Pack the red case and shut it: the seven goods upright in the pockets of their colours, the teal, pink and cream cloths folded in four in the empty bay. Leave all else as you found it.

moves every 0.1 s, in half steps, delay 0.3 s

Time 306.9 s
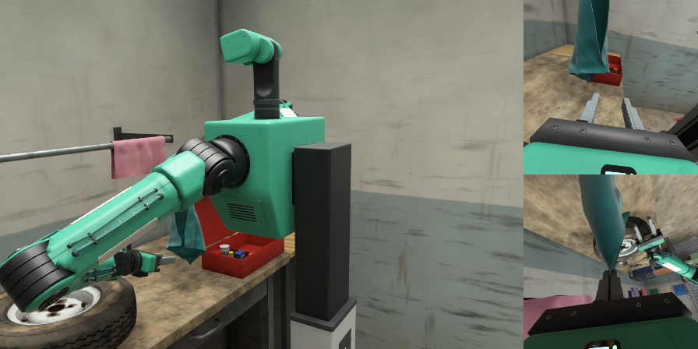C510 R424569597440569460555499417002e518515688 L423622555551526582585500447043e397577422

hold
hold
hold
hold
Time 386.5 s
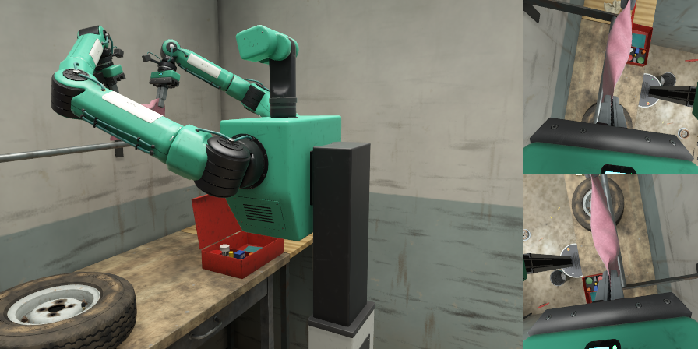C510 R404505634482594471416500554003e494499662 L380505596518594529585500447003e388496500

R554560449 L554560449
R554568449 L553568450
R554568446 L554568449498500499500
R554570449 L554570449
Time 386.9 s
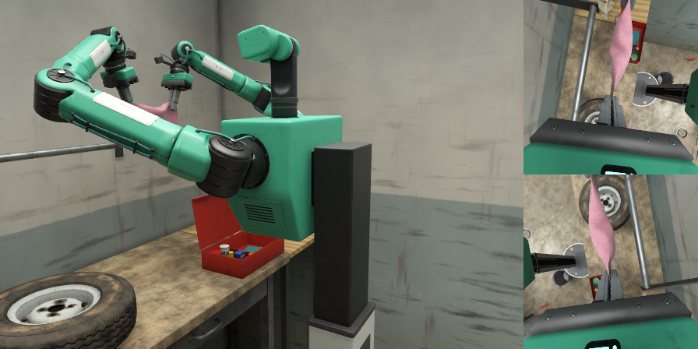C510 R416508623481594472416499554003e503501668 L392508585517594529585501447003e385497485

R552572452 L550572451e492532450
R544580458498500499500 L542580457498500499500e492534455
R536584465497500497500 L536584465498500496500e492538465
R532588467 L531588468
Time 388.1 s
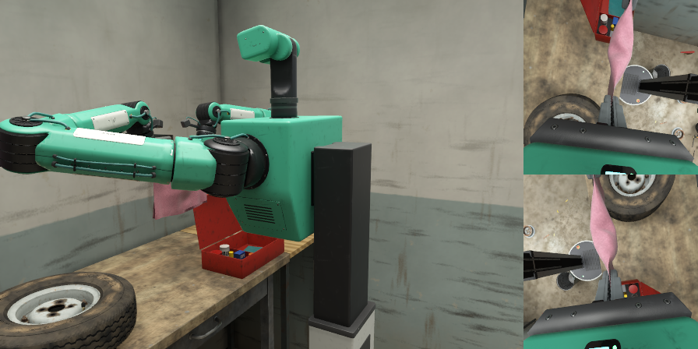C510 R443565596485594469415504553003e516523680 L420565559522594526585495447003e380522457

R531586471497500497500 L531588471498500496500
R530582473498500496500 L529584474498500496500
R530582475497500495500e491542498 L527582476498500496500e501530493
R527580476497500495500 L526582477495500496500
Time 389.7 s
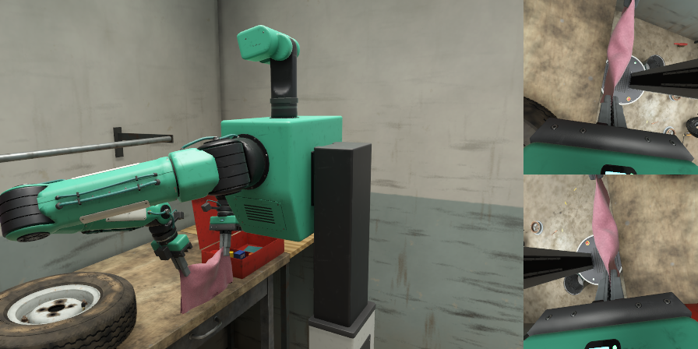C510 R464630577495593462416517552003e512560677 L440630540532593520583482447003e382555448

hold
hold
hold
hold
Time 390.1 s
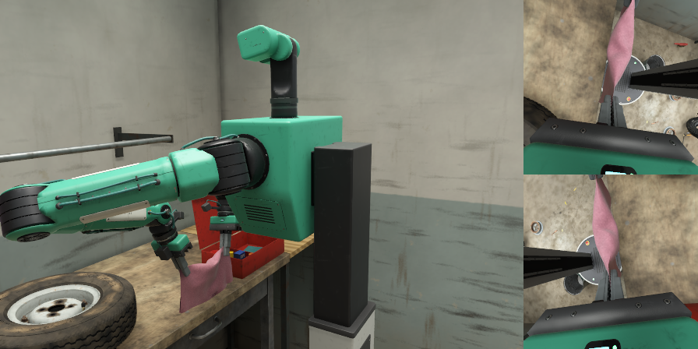C510 R464629578495593463417517553003e512560677 L440629540532593520583482447003e382555448

hold
hold
hold
hold
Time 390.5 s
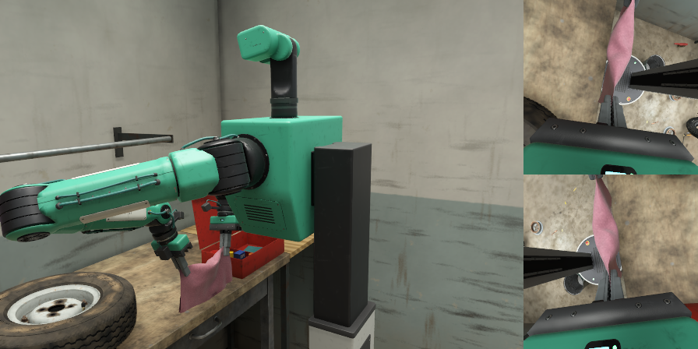C510 R464629578495593463417517553003e512560677 L440629540532593520583482447003e382555448

hold
hold
hold
R504512498500500497500 L506512499
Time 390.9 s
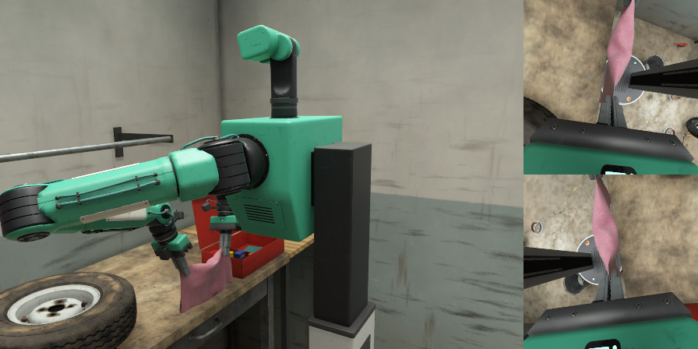C510 R464629578495593463417517553003e512560677 L440629540532593520583482447003e382555448

R508528499503500497500 L508526499499500502500
R510542500504500495500 L513542500496500502500
R512550502504500495500 L512550502495500503500
R508552506504498495500 L508552506495502503500
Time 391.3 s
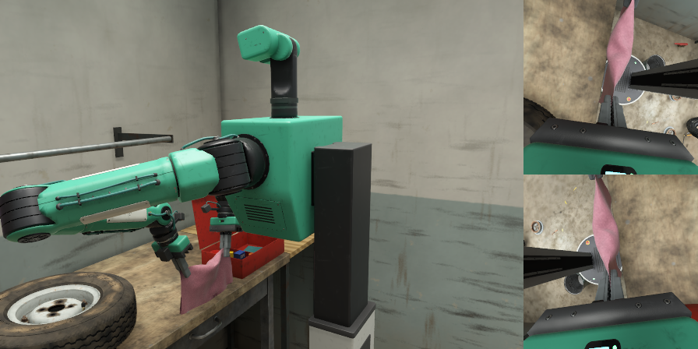C510 R464630578495593463417517553003e512561677 L440630540532593520583482447003e382556449

R500548513504498495500e491512492 L500548513495502503500
R489540520504500495500 L489540520494500501500
R480530525502500494500 L480530522496500499500
R476526527 L474526526496500499500
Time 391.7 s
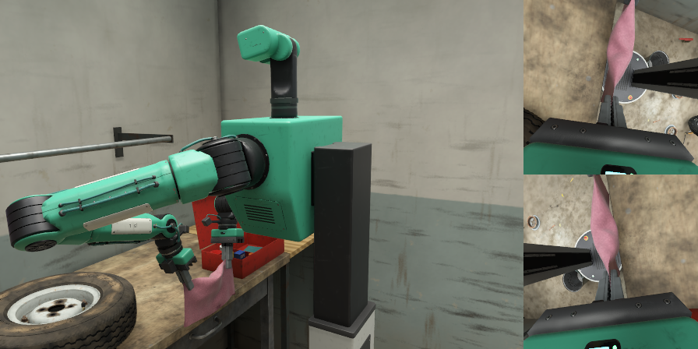C510 R465641578499594465417518553003e511566675 L442641540530594516583482447003e382562454

R473524527503498497500 L473524527496500502500e494502533
R471524526504498501500 L470522525498500506500
R468522523507500503500 L467522522501502508500
R467520522508500506500 L467522522502502507500
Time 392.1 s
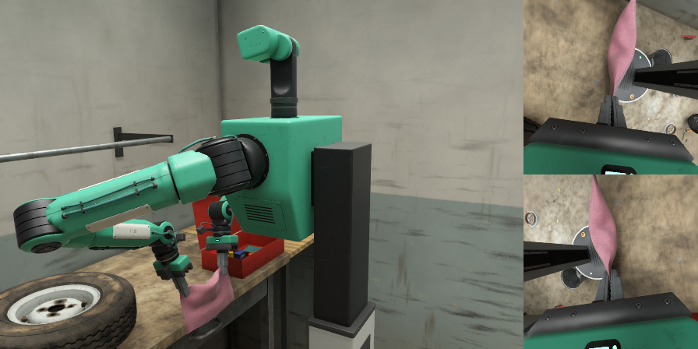C510 R460649584503594467417521553003e510567674 L437649546530594512583480448003e381565460

R466520524508500506500 L465520521502500507500
R466520524506500505500 L464520522501500508500
R467520522506500505500 L466518524504500508500
R467518522505500507500 L467516522504500508500
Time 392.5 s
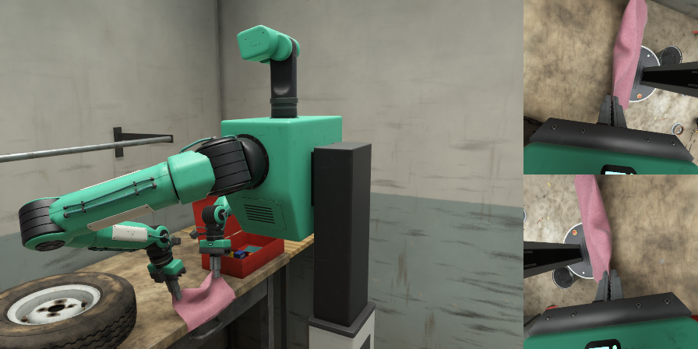C510 R453655590500596472417516553003e507568673 L429655551526596512583484447003e381566466

R467516522503500505500e485498493 L468516520502500507500
R468516520503500505500 L467516522503500505500
R469514519503500505500 L468514520503500505500
R476512517503500505500 L475512516503500505500
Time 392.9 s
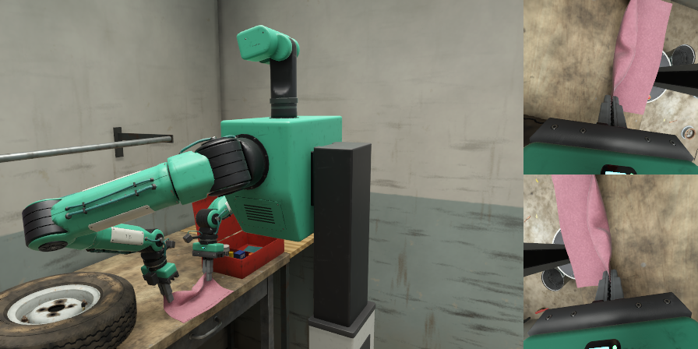C510 R445659595497597476416511553003e505569672 L421659556520597514584490447003e381567469

R483508512 L484506510
L493502505
R500498500502500501500 L499498502502500501500
Le497494503
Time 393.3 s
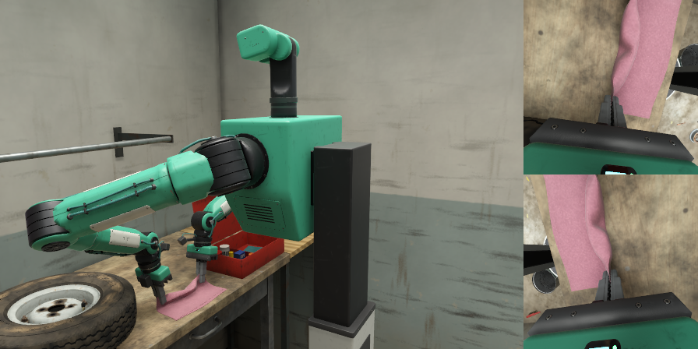C510 R438662599493597478416507554003e502569671 L414662560517597516584494447003e381569471

hold
hold
hold
R500498500500500500510 L503498500500500500510
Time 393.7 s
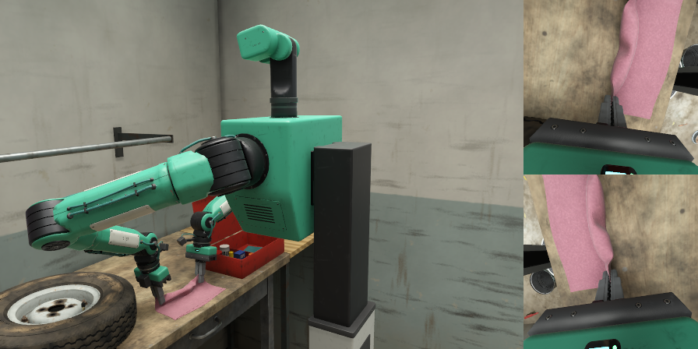C510 R438663599493597478416506554003e502570670 L414663561517597516584495447003e381568472

R499498502500500500516 L500498500500500500516
R496496502 L496496502
R495496503500500500510 L495496503500500500510
R493496505 L493496505
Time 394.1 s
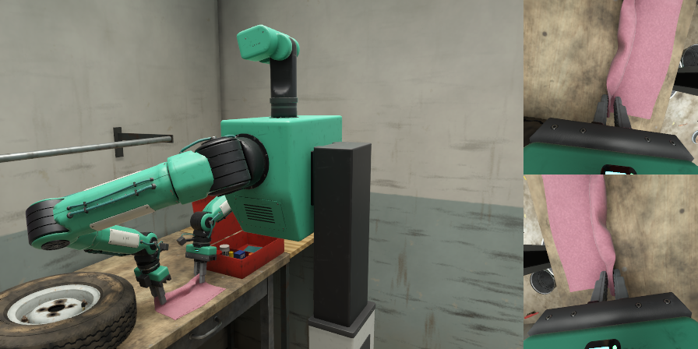C510 R437663599493597478416506554019e502570670 L414662561517597516584495446019e380568472

R493496505500500500509 L492496507500500500509
R491496505 L491496505
R489496507 L491496505
R489490507 L489490507
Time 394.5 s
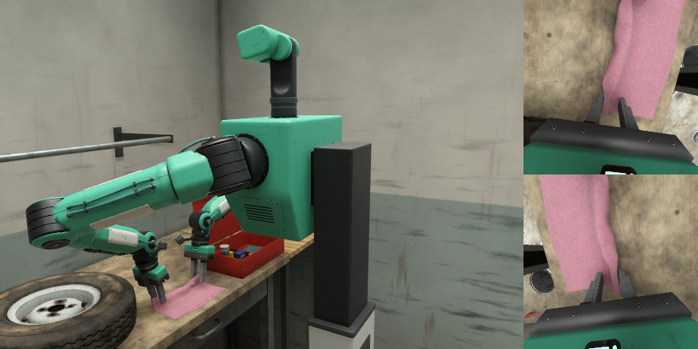C510 R436662600493597478416506554037e502569670 L412662562517597516584494446037e380568472

R489486507 L488486508
R489480507 L488480508
R489472507 L489472507
R491462508 L491462505
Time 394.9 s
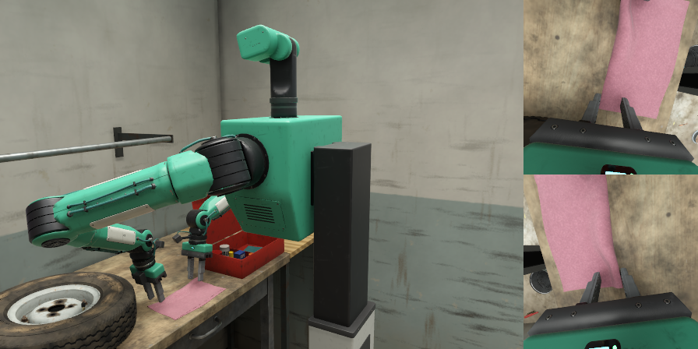C510 R433661602493597478416506554038e501569670 L409661564517597516584494446038e380567473

R493456505 L495456503
R497452500 L499452502
R500454500 L502452501
R503470500e501482506 L503470500
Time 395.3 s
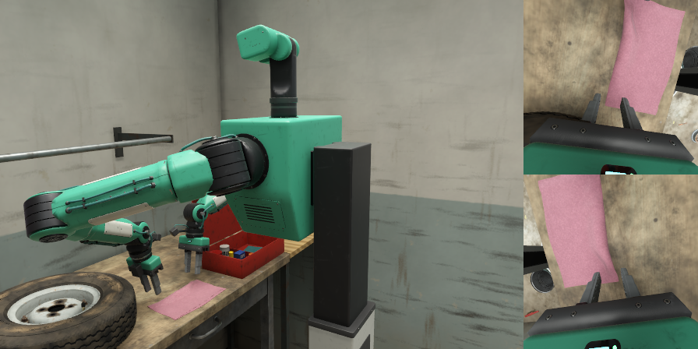C510 R431654604493597478416506554038e500565671 L407654565517597516584494447038e379564473

Re494488501
L501498498
hold
hold
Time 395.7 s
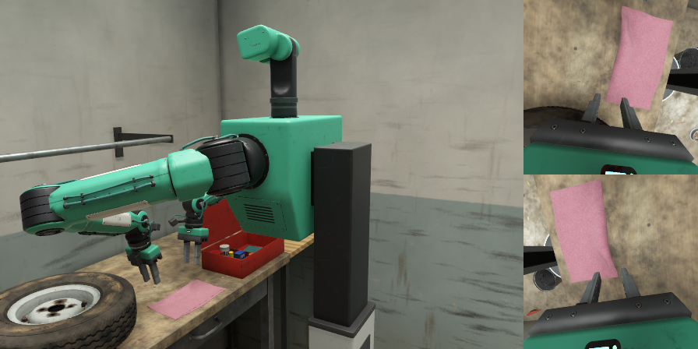C510 R430646604493597478416506554038e501561673 L407647566517597516584495446038e378560472

hold
R519488495499506504500
R539478493495512509500
R557468490493520512500
R571462488492524514497 L506498502
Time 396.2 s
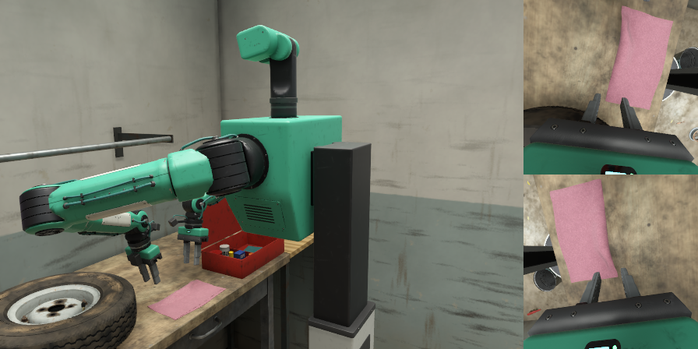C510 R430647604493597478416506554038e501560673 L406647566517597516584494446038e378560472

R578460486492526517500 L513500513499500504500
R575462486490526515500 L520502526495500509500e498498550
R563472486490526515500 L530504539491502511500e499498574
R551484485490526515500 L535508552490502512503e504504588
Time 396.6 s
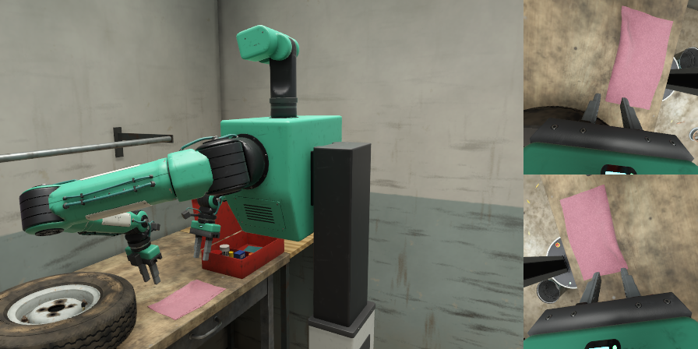C510 R441640602482595476424502565036e514559678 L407647566517597516584494446038e378560472

R545490485490524515500 L540510555492502514500
R544490484490524515500 L539510554491500511500
R546488481490526515500 L540514553492500507500
R545490482490524515500 L538516551495500503500
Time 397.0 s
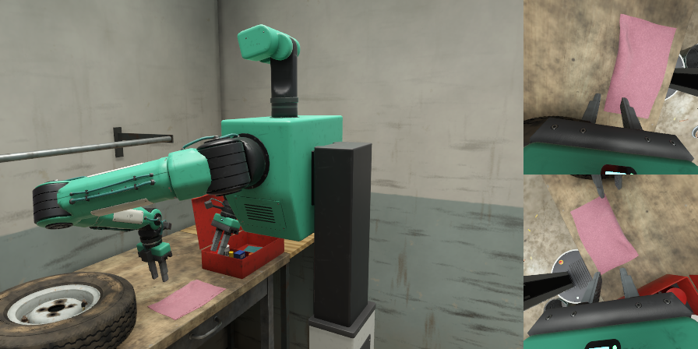C510 R455635599465590474438499579035e534562681 L412648574510599511584498446041e378560486

R534492486493518512500 L538518551493500502500
R522494489495512509500 L538520551493498502500
R511496493496506505500 L537522553494498501500
L537520550494498501500
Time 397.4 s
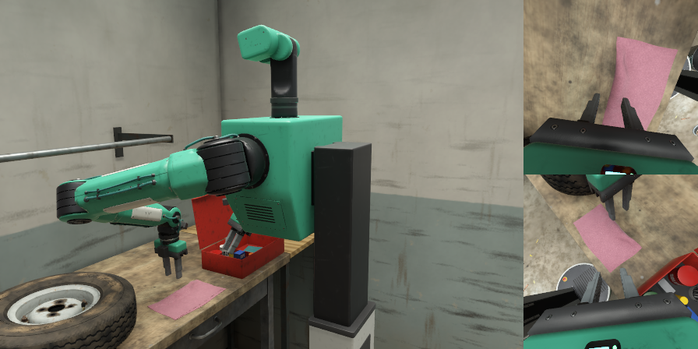C510 R464633597452584475452499588035e550567680 L419651585504600505584500446041e382563504

L530516539
L521510525499500502500
L510504510
hold
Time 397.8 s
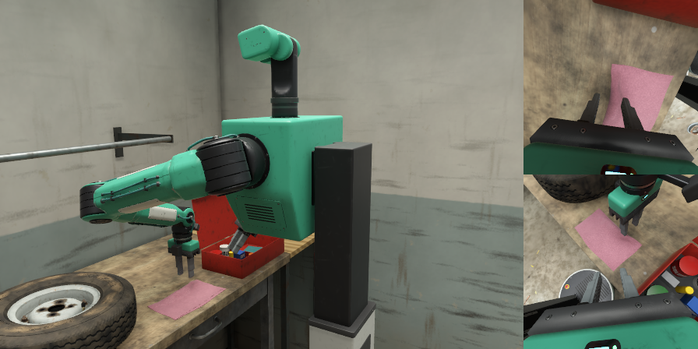C510 R468632596446581476460500591035e555568679 L428656597503600500585497447041e390568520

hold
hold
hold
hold
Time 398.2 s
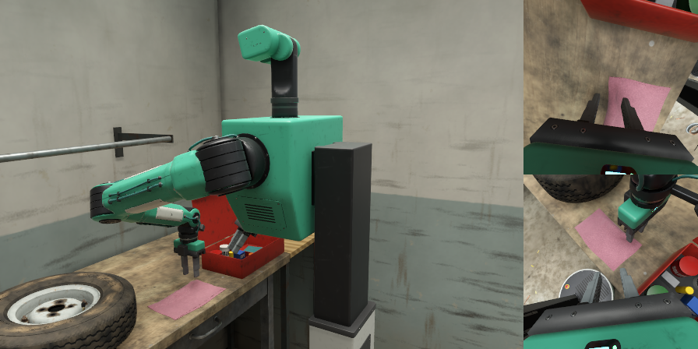C510 R468632596446581476459500591035e555568679 L431658602502600498585497447041e392570525

hold
hold
L498498496
hold
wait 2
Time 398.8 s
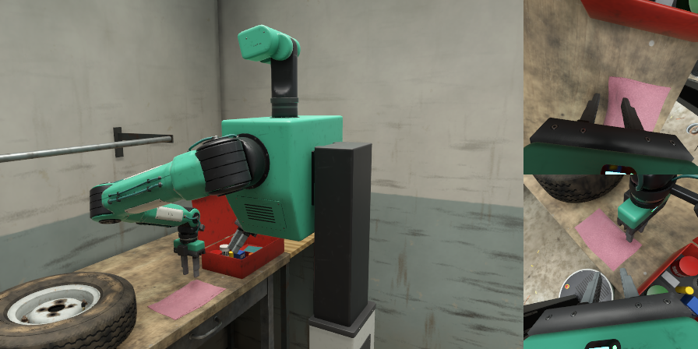C510 R468632596446581476459500591035e555568679 L431658602502600499585497447041e392570524

L503512500
L504524501498498499500
L504528501
L502526501
L501522498
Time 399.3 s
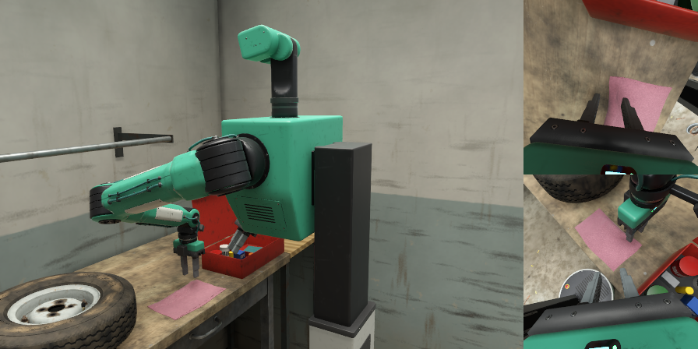C510 R468632596446581476459500591035e555568679 L431658602502600499585497447041e393570525

L500516497
L500510497
L501506498
hold
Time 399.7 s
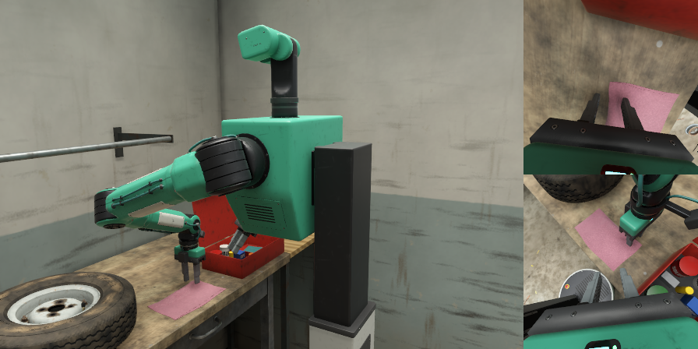C510 R468632596446581476459500591035e555568679 L431665603503600498585496448041e395574526

hold
L500500497
hold
hold
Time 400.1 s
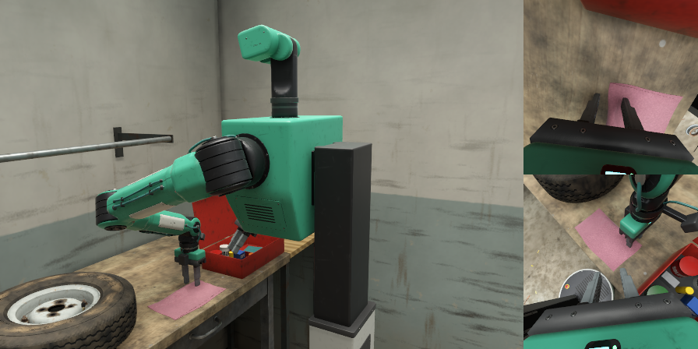C510 R468632596446581476459500591035e555568679 L432667603503600498585496448041e395575526

L504500495500498500494
L505502494
L505502494502500501493
L506502492
L506502492500500500493
L509502492
L508502493500500500493
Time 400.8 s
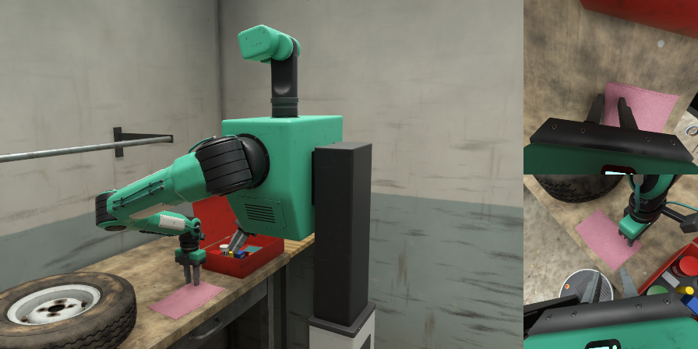C510 R468632596446581476459500591035e555568679 L432667603503600498585496448028e395575526

L509502492
L509502492500500500495
L509502492
L508502493500500500497
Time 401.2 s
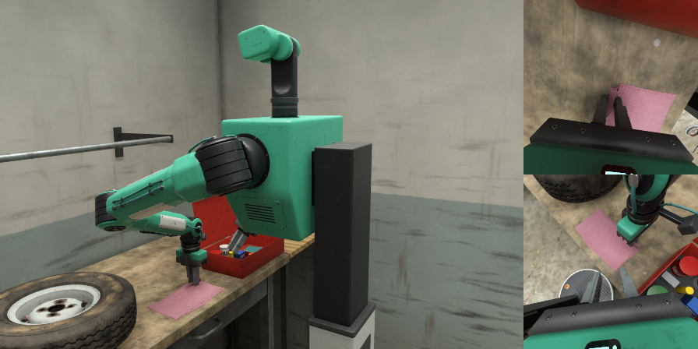C510 R468632596446581476459500591035e555568679 L434667602503600498585496448014e395575525

L508502493
L505502494500500500497
hold
hold
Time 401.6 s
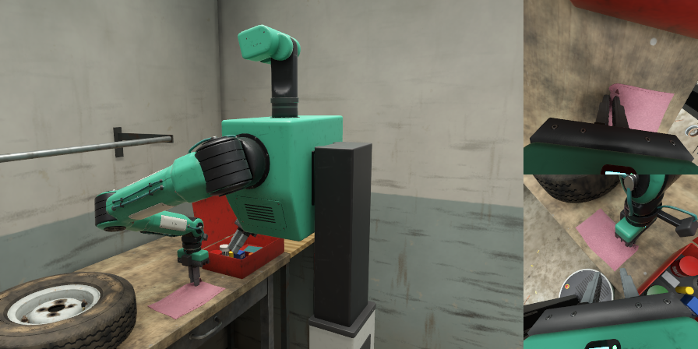C510 R468632596446581476459500591035e555568679 L435667601503600498585496448007e395575525

hold
L504502495
L504500495
hold
L501498496
hold
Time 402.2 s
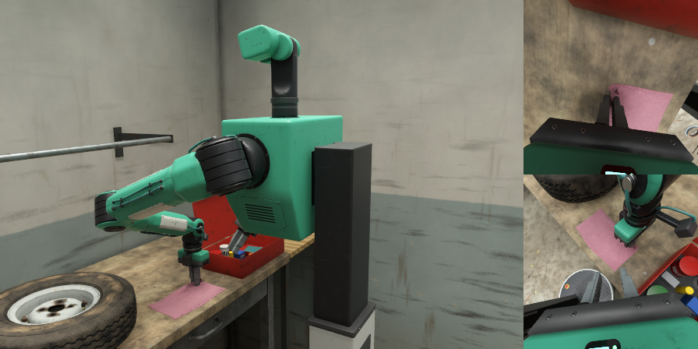C510 R468632596446581476459500591035e555568679 L435667601503600498585496448006e395575525

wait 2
L501498498
L501494498
L501486496504502501500e494488501
L501478493507504501500
L502472491510506500500
